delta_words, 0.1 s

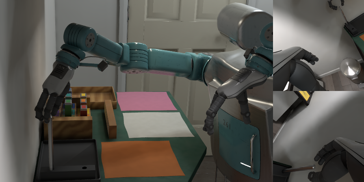R -213 413 994, -26 96 9, -31 0 -95, 30, tips 15 24 124, 21 69 125, 4 69 125. L 230 373 881, 0 100 0, 88 0 47, 96, tips 15 12 123, 21 -106 124, 4 -106 125. Base. Camera 1416, 1 32 95, 100 -4 0

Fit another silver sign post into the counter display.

R down 11 close 1t500500500i500500500m500499500
